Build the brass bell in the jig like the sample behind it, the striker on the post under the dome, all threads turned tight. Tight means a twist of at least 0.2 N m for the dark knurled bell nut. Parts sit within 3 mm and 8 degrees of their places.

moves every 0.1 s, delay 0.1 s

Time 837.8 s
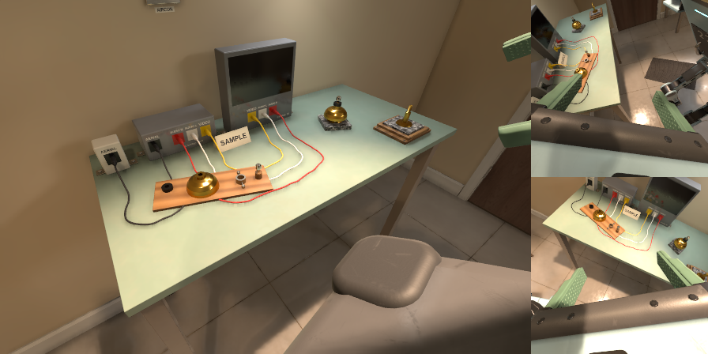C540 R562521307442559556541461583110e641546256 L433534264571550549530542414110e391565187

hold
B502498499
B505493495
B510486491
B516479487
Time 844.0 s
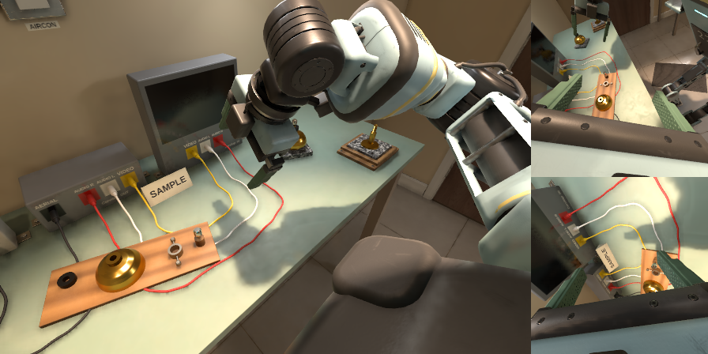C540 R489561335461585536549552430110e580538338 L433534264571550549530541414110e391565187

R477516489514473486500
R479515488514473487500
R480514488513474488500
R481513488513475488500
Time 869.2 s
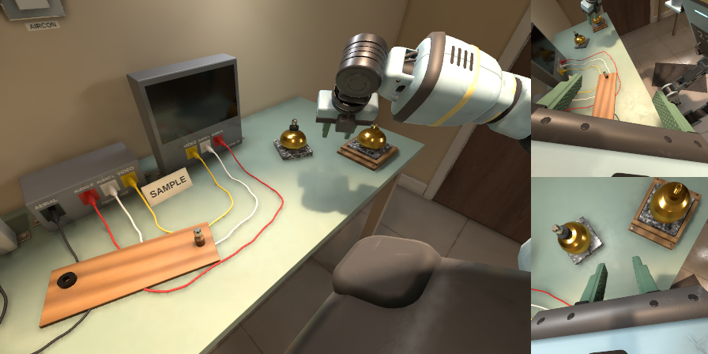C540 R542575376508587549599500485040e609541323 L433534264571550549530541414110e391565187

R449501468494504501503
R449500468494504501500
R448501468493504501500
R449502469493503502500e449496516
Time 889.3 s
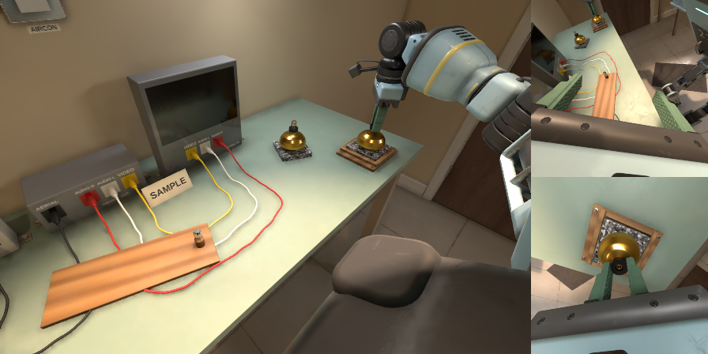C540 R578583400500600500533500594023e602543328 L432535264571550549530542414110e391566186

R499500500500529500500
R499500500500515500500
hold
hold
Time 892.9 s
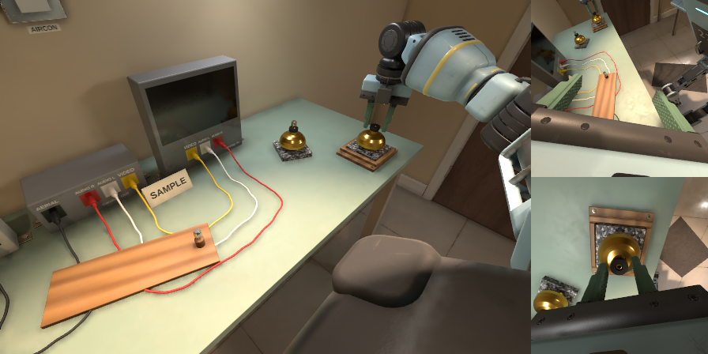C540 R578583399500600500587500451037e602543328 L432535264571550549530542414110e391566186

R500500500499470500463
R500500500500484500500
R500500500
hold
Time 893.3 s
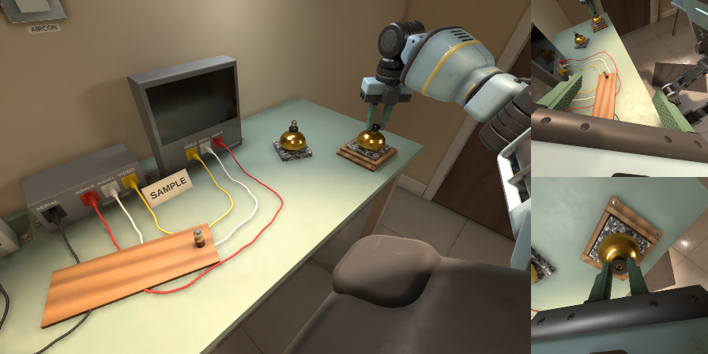C540 R578583399501600499600499498024e602544328 L432535264571550549530541414110e391566186

R500500500500503500500
R500500500500512500500
R500500500500524500500
R500500500501539500500
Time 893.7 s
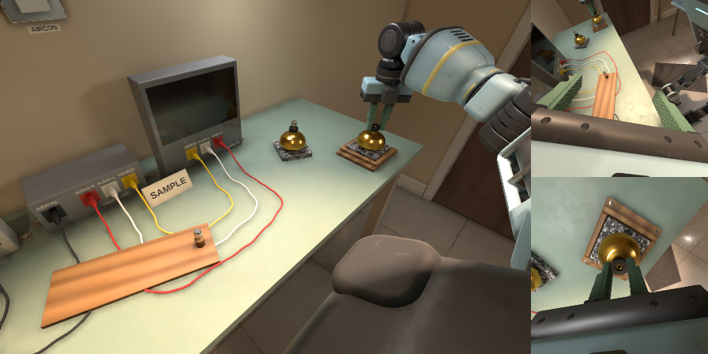C540 R578583399501600499599499485023e602544329 L432535264571550549530541414110e391566186

R500500500501550500500
R500500500500555500500
R500500500500556500500
R500500500501557500500
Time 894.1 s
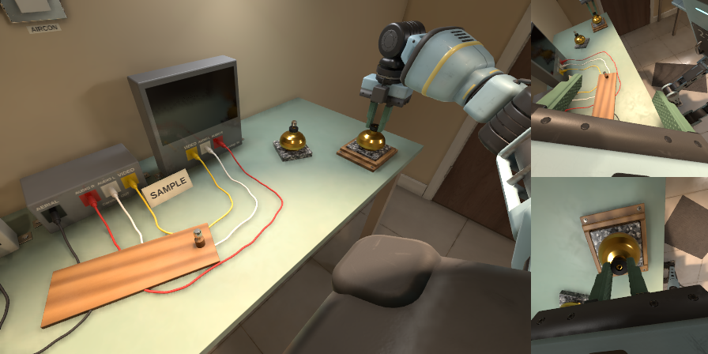C540 R578583400500600499562500422023e602544329 L432535264571550549530541414110e391566186

R500500500501556500500e503497500
R500500500500556500500
R500500500500556500500
R500500499500556499500
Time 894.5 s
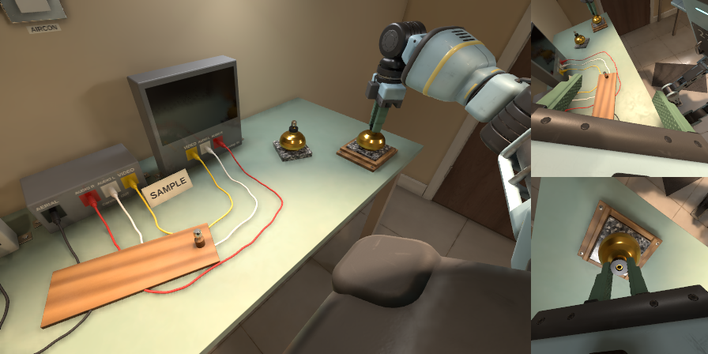C540 R578583400499600500482500402023e602544328 L432535264571550549530542414110e391566186

R500500499500557499500
R500500499500556499500
R500500499500556500500
R500500499500556500500
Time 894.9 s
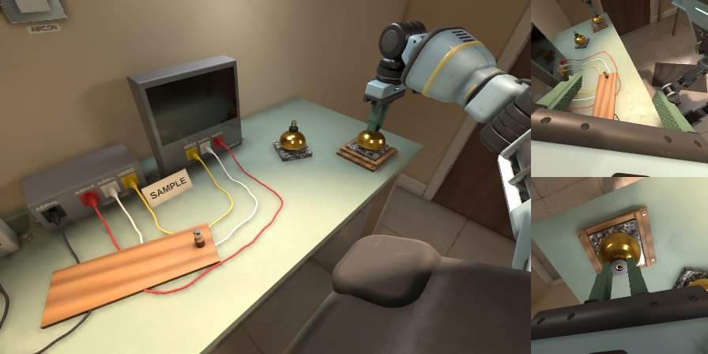C540 R578583400499600500414500448023e602544328 L432535264571550549530541414110e391566186

R500500499500556500500
R500500499500556499500e502498499
R500500499500557499500
R499500499500556500500
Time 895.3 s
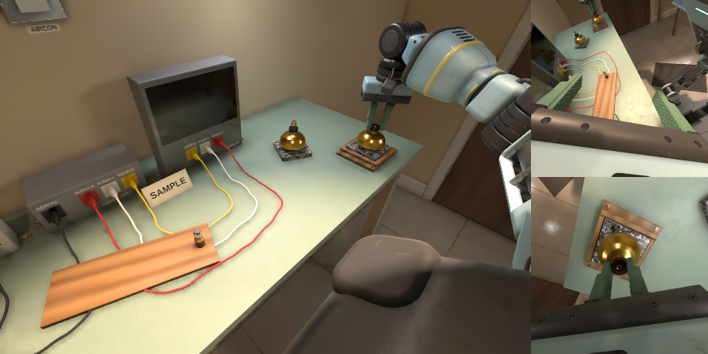C540 R578583400500600501405500530023e603544328 L432535264571550549530541414110e391566186

R499500499500556500500
R499500499500556500500
R499500499500556500500
R499500499500556500500
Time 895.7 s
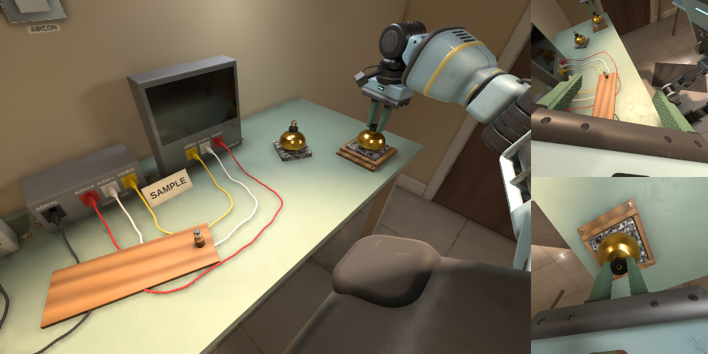C540 R578583400500600501459499591023e603544328 L432535264571550549530541414110e391566186

R499500499500557500500
R499500500500555500500
R499500500500553500500e499498502
R499500500500544499500
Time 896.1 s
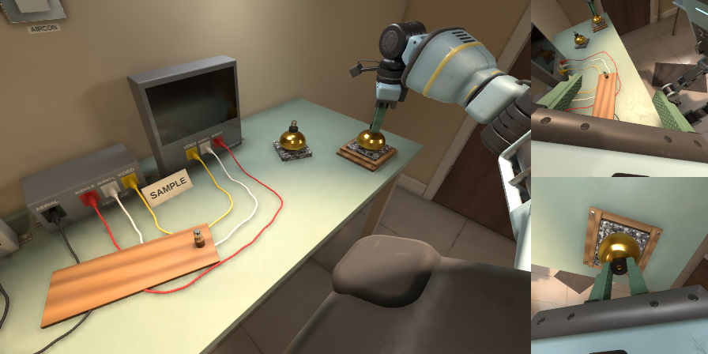C540 R578583400500600500542500591023e603544328 L432535264571550549530542414110e391566186

R499500500500530499500
R499500500500516500500
hold
hold
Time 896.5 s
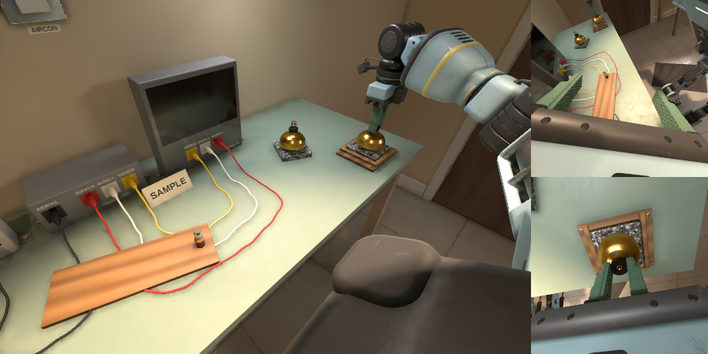C540 R578584400501600500573500568023e602544328 L432536264571550549530541414110e391566186

R499500500500499500514
hold
hold
hold
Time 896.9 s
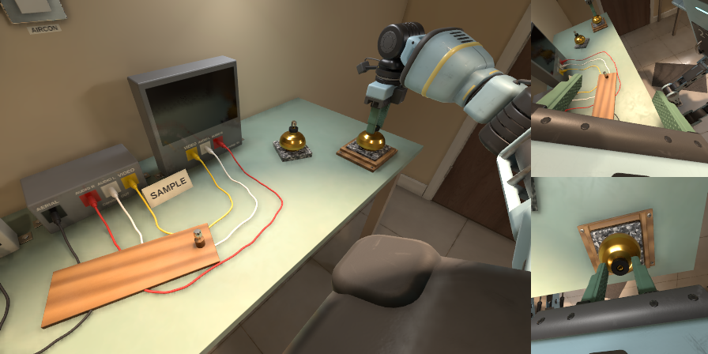C540 R578584400501600500572500569037e602544328 L432536264571550549530541414110e391566186

R500500500500498500500
R500500500500489500500
R500500500500476500500
R500500500500461500500
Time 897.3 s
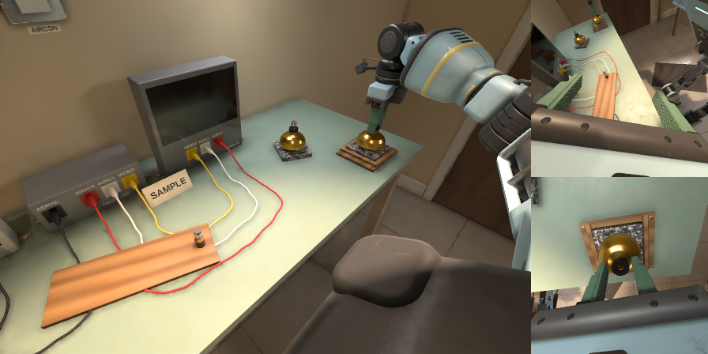C540 R578584400501600500564500577037e602544328 L432536264571550549530542414110e391566186

R500500500500450500500
R501500500499445500500
R501500500499444500500
R500500500500445501500
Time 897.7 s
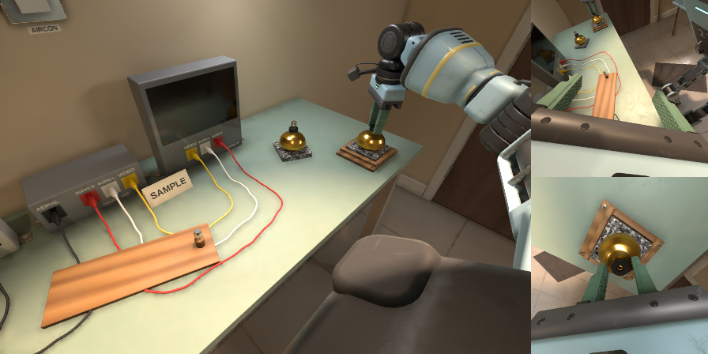C540 R578584400501600500493500600037e602544328 L432536264571550549530542414110e391566186

R500500500500445501500
R500500500499444500500
R499500500499444500500
R499500500500444500500e501496500 Le500500501
